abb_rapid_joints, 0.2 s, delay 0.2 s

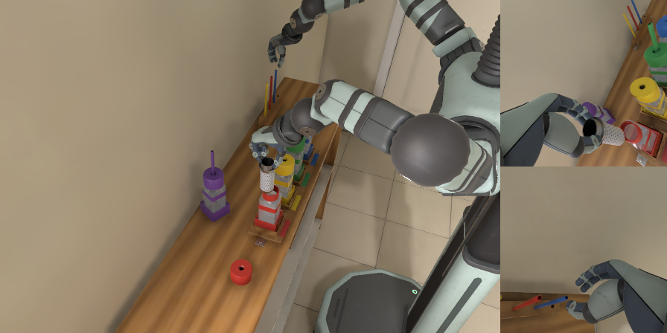R joints 129 25 33 85 57 0 4, 608 -312 205, 1 0 -100, 77 -64 0, 24, tips 13 21 104, 20 58 105, 5 58 105, -8 33 55. L joints 157 50 33 130 42 -1 -38, 451 212 253, 0 1 -100, -94 34 0, 25, tips 13 -19 104, 20 -56 105, 5 -58 105, -9 -36 47. Torso joints 787. Base. Camera 245 875 875, 26 -69 -68, -93 -37 2
T_ROB_R: MoveAbsJ [128.8,24.8,33.5,85.2,57.1,-0.3,3.7], vmax, fine, tool0;
T_ROB_R: g_MoveTo 24.5;
T_ROB_R: Set_thumb [12.8,20.6,104.0];
T_ROB_R: Set_index [19.5,57.7,104.9];
T_ROB_R: Set_middle [4.8,57.6,105.1];
T_ROB_R: Set_ring [-8.5,33.5,55.0];
T_ROB_L: MoveAbsJ [157.2,49.7,33.2,129.7,42.5,-1.0,-37.8], vmax, fine, tool0;
T_ROB_L: g_MoveTo 25.3;
T_ROB_L: Set_thumb [12.9,-19.2,104.3];
T_ROB_L: Set_index [20.2,-56.2,105.4];
T_ROB_L: Set_middle [5.3,-58.1,105.1];
T_ROB_L: Set_ring [-8.5,-35.8,46.9];
Set_torso [787.4];
Set_base [0.0,0.0,0.0];

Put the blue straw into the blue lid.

T_ROB_R: MoveAbsJ [128.9,24.7,33.5,85.5,57.2,-0.1,3.9], vmax, fine, tool0;
T_ROB_R: Set_thumb [12.8,19.9,104.0];
T_ROB_R: Set_index [19.5,57.8,104.9];
T_ROB_R: Set_middle [4.8,57.5,105.1];
T_ROB_R: Set_ring [-8.5,33.6,54.4];
T_ROB_L: MoveAbsJ [156.1,46.4,35.4,132.2,41.7,0.7,-32.4], vmax, fine, tool0;
T_ROB_L: g_MoveTo 10.6;
T_ROB_L: Set_thumb [13.7,-31.4,101.4];
T_ROB_L: Set_index [19.1,-49.6,103.5];
T_ROB_L: Set_middle [5.3,-51.6,103.2];
T_ROB_L: Set_ring [-8.5,-35.4,47.6];
